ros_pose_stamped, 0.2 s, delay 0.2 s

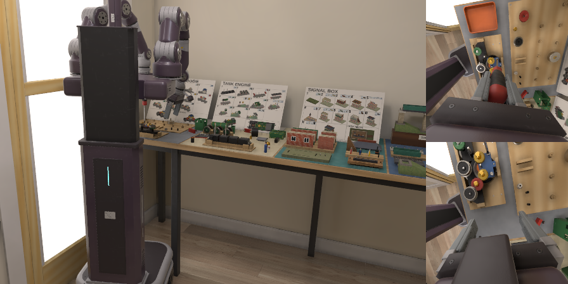R 367 -145 113, 9 29 -95, 96 -30 0, 94. L 419 14 200, -1 0 -100, 82 -58 -1, 30. Base. Camera -1618 -545 507, 96 8 -26, 9 -100 3
right_pose: {position: {x: 0.3667, y: -0.1451, z: 0.1130}, orientation: {x: -0.796, y: -0.586, z: -0.122, w: 0.092}}
right_gripper: {position: 0.0940}
left_pose: {position: {x: 0.4191, y: 0.0137, z: 0.2002}, orientation: {x: -0.888, y: -0.460, z: 0.003, w: 0.002}}
left_gripper: {position: 0.0301}
base: {forward: 0.0000, left: 0.0000, turn_left: 0.000}

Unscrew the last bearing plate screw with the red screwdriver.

right_pose: {position: {x: 0.3670, y: -0.1450, z: 0.1128}, orientation: {x: -0.796, y: -0.586, z: -0.122, w: 0.093}}
left_pose: {position: {x: 0.4222, y: 0.0157, z: 0.1974}, orientation: {x: -0.583, y: -0.813, z: -0.001, w: 0.003}}
left_gripper: {position: 0.0206}
